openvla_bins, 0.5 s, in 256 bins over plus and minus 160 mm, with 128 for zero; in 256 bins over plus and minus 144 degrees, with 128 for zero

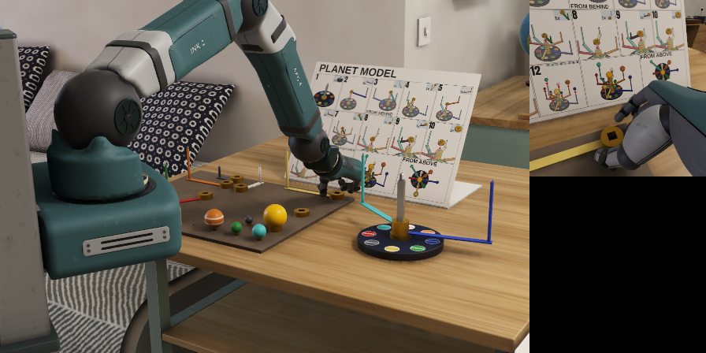R 160 30 1725, -15 57 81, 96 -10 25, 30, tips 15 16 125, 15 78 125, 6 43 74. Base. Camera 1372, -3 -96 -29

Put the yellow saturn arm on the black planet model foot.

128 132 129 128 128 128 61 127 132 128 128 124 128 128 128 128 128 128 128
